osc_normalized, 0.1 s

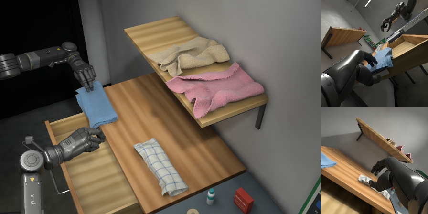R 501 -126 901, 69 13 -71, 70 12 71, 22, tips 15 28 124, 23 65 125, 6 66 126, -10 40 66, -21 39 59. L 590 297 782, 10 -66 -74, -10 74 -67, 37, tips 15 -21 124, 24 -73 126, 6 -73 125, -10 -40 66, -21 -39 60. Base. Camera 348 -911 1771, 32 66 -68, 89 -45 -1

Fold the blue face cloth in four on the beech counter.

[0.000, 0.000, 0.000, 0.000, 0.000, 0.000, 0.53, 0.000, 0.000, 0.000, 0.000, 0.000, 0.000, 0.000, 0.000, 0.000, 0.000, 0.000, 0.000, 0.000, 0.000, 0.000, 0.006, -0.008, 0.011, 0.000, 0.000, 0.000, 0.39, 0.000, -0.006, 0.000, 0.000, 0.008, 0.000, 0.000, 0.007, 0.000, 0.000, 0.000, 0.000, 0.000, 0.000, 0.000, 0.000, 0.000, 0.000]
